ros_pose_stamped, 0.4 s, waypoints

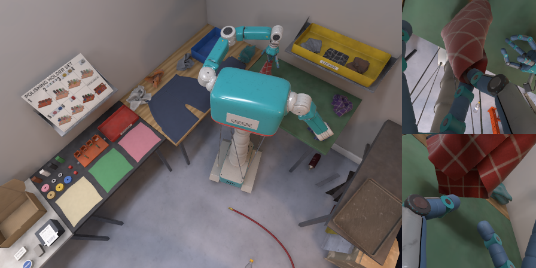R 374 -174 940, 40 91 -14, 92 -40 0, 30, tips 0 -22 123, 96 0 108, 0 22 123, -96 0 108. L 403 -47 1193, 0 1 -100, 81 -59 0, 0, tips 0 7 125, 75 0 122, 0 -1 126, -83 0 119. Base. Camera -792 -85 2350, 40 22 -89, 35 -93 -8
right_pose: {position: {x: 0.3738, y: -0.1735, z: 0.9403}, orientation: {x: -0.633, y: -0.412, z: -0.548, w: 0.360}}
right_gripper: {position: 0.0301}
right_thumb: {thumb_x: 0.0000, thumb_y: -0.0216, thumb_z: 0.1228}
right_index: {index_x: 0.0964, index_y: 0.0000, index_z: 0.1085}
right_middle: {middle_x: 0.0000, middle_y: 0.0219, middle_z: 0.1232}
right_ring: {ring_x: -0.0963, ring_y: 0.0000, ring_z: 0.1085}
left_pose: {position: {x: 0.4027, y: -0.0468, z: 1.1933}, orientation: {x: -0.892, y: -0.452, z: -0.002, w: 0.003}}
left_gripper: {position: 0.0000}
left_thumb: {thumb_x: 0.0000, thumb_y: 0.0068, thumb_z: 0.1252}
left_index: {index_x: 0.0747, index_y: 0.0000, index_z: 0.1216}
left_middle: {middle_x: 0.0000, middle_y: -0.0014, middle_z: 0.1258}
left_ring: {ring_x: -0.0831, ring_y: 0.0000, ring_z: 0.1188}
base: {forward: 0.0000, left: 0.0000, turn_left: 0.000}

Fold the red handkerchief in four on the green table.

right_pose: {position: {x: 0.3793, y: -0.1711, z: 0.9386}, orientation: {x: -0.633, y: -0.412, z: -0.548, w: 0.360}}
right_gripper: {position: 0.0303}
right_thumb: {thumb_x: 0.0000, thumb_y: -0.0217, thumb_z: 0.1227}
right_index: {index_x: 0.0967, index_y: 0.0000, index_z: 0.1083}
right_middle: {middle_x: 0.0000, middle_y: 0.0220, middle_z: 0.1231}
right_ring: {ring_x: -0.0964, ring_y: 0.0000, ring_z: 0.1087}
left_pose: {position: {x: 0.4023, y: -0.0467, z: 1.1945}, orientation: {x: -0.839, y: -0.544, z: -0.001, w: 0.003}}
left_thumb: {thumb_x: 0.0000, thumb_y: -0.0102, thumb_z: 0.1151}
left_index: {index_x: 0.0748, index_y: 0.0000, index_z: 0.1216}
left_middle: {middle_x: 0.0000, middle_y: 0.0212, middle_z: 0.1127}
left_ring: {ring_x: -0.0847, ring_y: 0.0000, ring_z: 0.1167}
